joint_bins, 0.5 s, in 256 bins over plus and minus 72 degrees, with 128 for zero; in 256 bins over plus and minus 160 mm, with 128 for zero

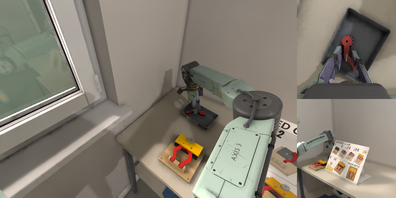R joints 20 104 -108 68 -84 89 -52, 860 64 30, 5 -29 -95, -99 -14 -1, 29. Torso joints 610. Base. Camera 232 40 570, 68 36 -64, 47 -89 0

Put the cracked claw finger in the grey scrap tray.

131 134 133 130 132 132 127 61 128 128 128 128
